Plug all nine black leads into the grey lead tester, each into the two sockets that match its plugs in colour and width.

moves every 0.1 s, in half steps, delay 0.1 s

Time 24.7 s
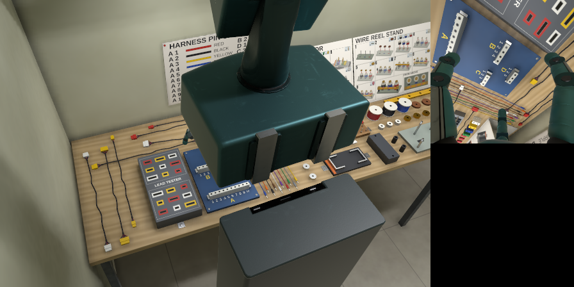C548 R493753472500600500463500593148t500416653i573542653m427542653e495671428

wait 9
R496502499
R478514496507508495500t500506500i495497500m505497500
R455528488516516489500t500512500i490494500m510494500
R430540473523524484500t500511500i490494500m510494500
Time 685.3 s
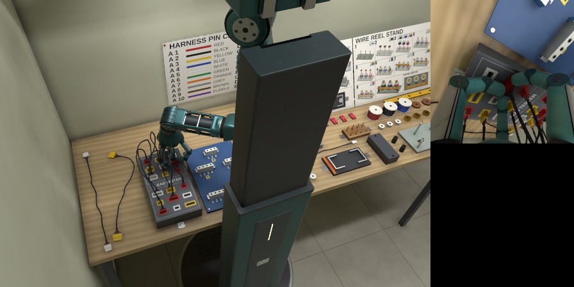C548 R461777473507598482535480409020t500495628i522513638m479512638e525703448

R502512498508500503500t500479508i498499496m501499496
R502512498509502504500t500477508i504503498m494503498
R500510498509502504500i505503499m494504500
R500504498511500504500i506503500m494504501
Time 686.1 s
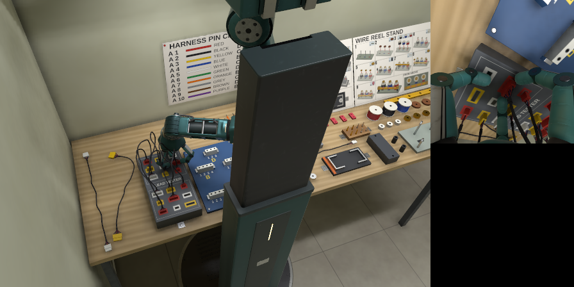C548 R461778472502600492536492407045t500471635i527516637m473516637e529703448

Rt500494503
R499492504494500497500t500494503
R499468506483500493500t500493504
R495456515479500492500t500497502
R490464531t500503499
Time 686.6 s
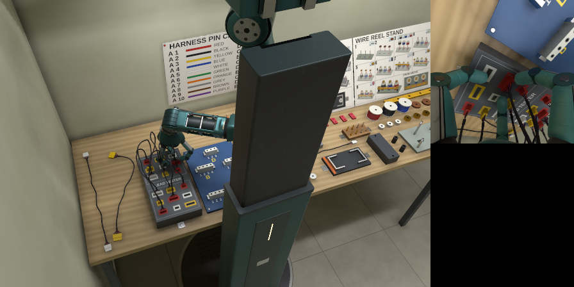C548 R461773473505599485535484408049t500465638i527516637m473516637e527703448

R493478548t500504498
R501482563t500504498
R513480574
R531478577
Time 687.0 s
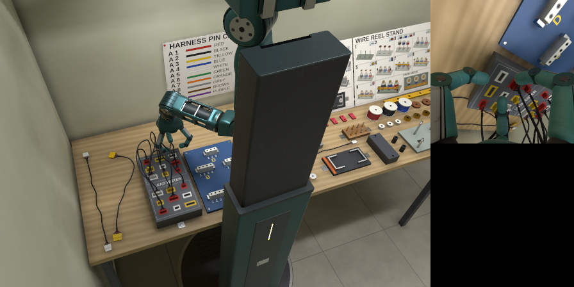C548 R460768484506598482535481409046t500469636i527516637m473516637e522703448

R537482562
R523490531
hold
hold
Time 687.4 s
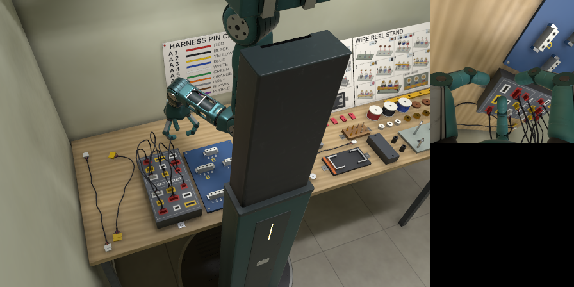C548 R466765495506598482535481409045t500469636i527516637m473516637e520703448

hold
hold
R513498504494514501500i498499500m502499500
R531494508489528502500t500506500i495497500m504497500
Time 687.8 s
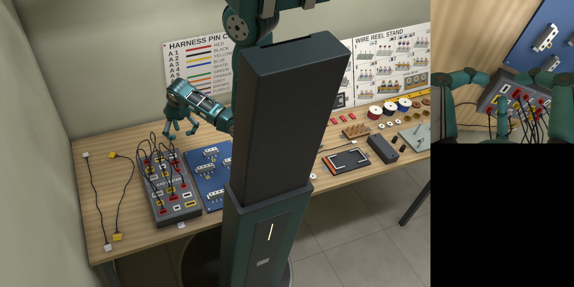C548 R466765494506598481534480408045t500469636i527515637m473515637e520703448

R547492511485542505500t500509500
R559490511482552507500t500505500i495497500m504497500
R561488509482556507500t500503500i495497500m504497500
R561488509485556505500t500502500m504498500
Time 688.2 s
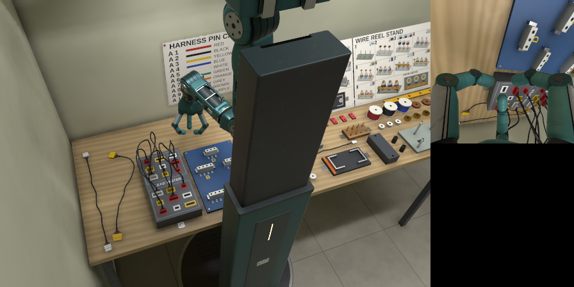C548 R477763496493595470503470405032t500476636i521512637m478513637e521703445

R561488509485556503500t500498500i499499500m501500500
R560486507485556505500t500502498i494497497m506497497
R560486505487558506500t500501500i499500500m501499500
R558486503489558504500t500503499i496498498m504498498
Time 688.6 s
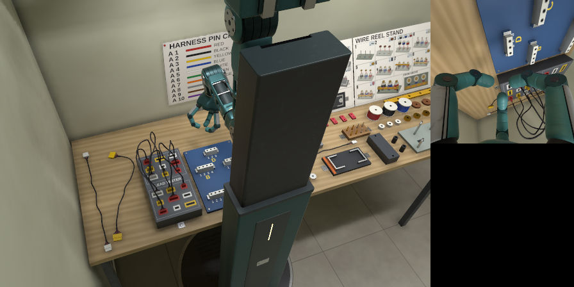C548 R489760498474590466466458416025t500478635i517510636m482510635e521703441

R558488503489558502500t500501501i502501501m499501501
R557488502489558502500t500500501
R555488500489558502500
R553488498492556501500
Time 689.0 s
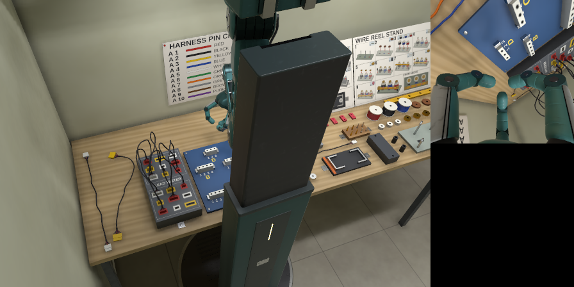C548 R501757498457587475435451442025t500479636i517510636m482510636e518702437

R554488496494558501500
R554488496494558501500
R552490493494558499500
R548492491494558497500
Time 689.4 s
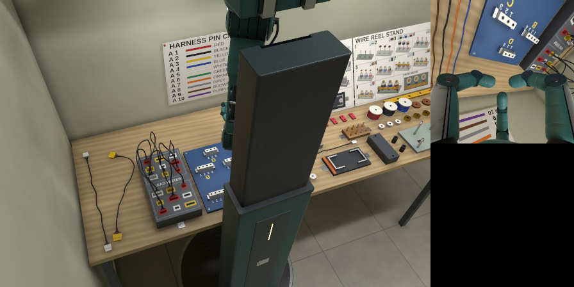C548 R513754498448585492418447478025t500479636i518510636m482510636e514702435

R547494490494558497500
R547494490494558497500
R545494488494558497500
R543496486495558495500
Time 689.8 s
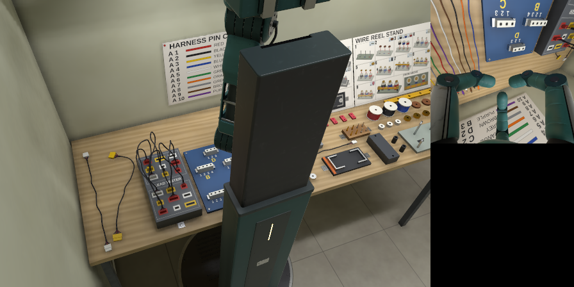C548 R523753496450586512416449518025t500479636i518510636m482510636e510701433

R541500485495558495500
R541502485493558493500
R540504483493558493500
R536508482493558493500
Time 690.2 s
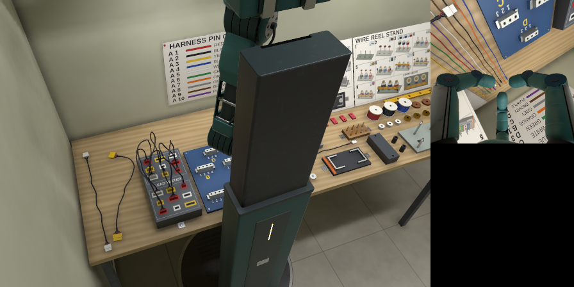C548 R533752493463588528431453555025t500479636i518510636m482510636e505701433

R534512480491558492500
R533516478490558490500
R529524475488558490500
R528532471486556489500
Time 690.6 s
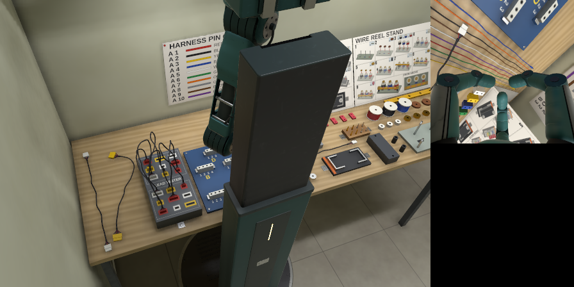C548 R541756489483592535459461583025t500479636i518510636m482510636e503700432

R524540468484554487500
R517548462481554484500
R510558457475550481500
R504564454473542481500
